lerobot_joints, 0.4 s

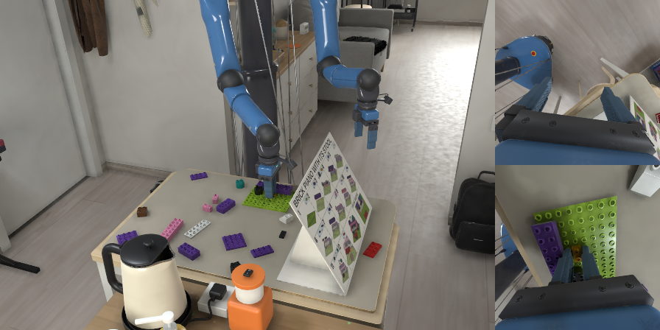R joints -8 15 66 0 -81 135, 513 -153 32, 0 0 -100, 80 -60 0, 21. L joints 0 8 98 0 -106 -93, 482 216 156, 0 0 -100, 100 -5 0, 94. Torso joints 818. Base. Camera 1867 -563 938, -85 21 -49, 27 96 -6
{"right_j1.pos": -8.2, "right_j2.pos": 15.0, "right_j3.pos": 66.1, "right_j4.pos": 0.1, "right_j5.pos": -80.9, "right_j6.pos": 135.2, "right_grip.pos": 22, "left_j1.pos": 0.0, "left_j2.pos": 7.8, "left_j3.pos": 98.1, "left_j4.pos": -0.2, "left_j5.pos": -105.8, "left_j6.pos": -92.7, "left_grip.pos": 100, "t1.pos": 818.1, "forward.pos": 0.0, "left.pos": 0.0, "turn_left.pos": 0.0}

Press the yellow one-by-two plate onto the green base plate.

{"right_j1.pos": -8.2, "right_j2.pos": 14.4, "right_j3.pos": 69.2, "right_j4.pos": 0.1, "right_j5.pos": -83.6, "right_j6.pos": 135.2, "right_grip.pos": 22, "left_j1.pos": 0.0, "left_j2.pos": 7.8, "left_j3.pos": 98.0, "left_j4.pos": -0.2, "left_j5.pos": -105.7, "left_j6.pos": -92.7, "left_grip.pos": 100, "t1.pos": 818.1, "forward.pos": 0.3, "left.pos": 0.0, "turn_left.pos": 0.0}
